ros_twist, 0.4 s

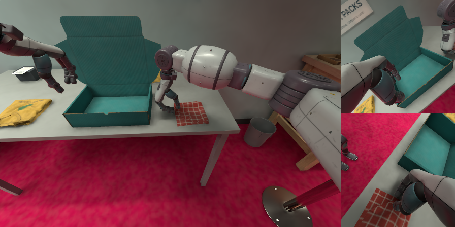R 774 -73 49, -3 -56 -83, 4 82 -56, 16, tips 22 40 153, 30 76 154, 6 76 154. L 712 336 248, 1 0 -100, -98 18 -1, 39, tips 21 -28 154, 30 -88 155, 6 -88 154. Base. Head -5 42. Camera 248 -7 490, 74 -7 -67, -9 -100 0

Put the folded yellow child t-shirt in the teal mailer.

right_twist: {linear: {x: -0.005, y: -0.006, z: 0.059}, angular: {x: 0.34, y: -0.02, z: 0.00}}
right_gripper: {position: 0.016}
right_thumb: {thumb_x: 0.000, thumb_y: 0.000, thumb_z: 0.000}
right_index: {index_x: 0.000, index_y: 0.000, index_z: 0.000}
right_middle: {middle_x: 0.000, middle_y: 0.000, middle_z: 0.000}
left_twist: {linear: {x: 0.000, y: 0.000, z: 0.000}, angular: {x: 0.00, y: 0.00, z: 0.00}}
left_gripper: {position: 0.039}
left_thumb: {thumb_x: 0.000, thumb_y: 0.000, thumb_z: 0.000}
left_index: {index_x: 0.000, index_y: 0.000, index_z: 0.000}
left_middle: {middle_x: 0.000, middle_y: 0.000, middle_z: 0.000}
cmd_vel: {linear: {x: 0.000, y: 0.000}, angular: {z: 0.000}}
head: {pan: 0.00, tilt: 0.00}
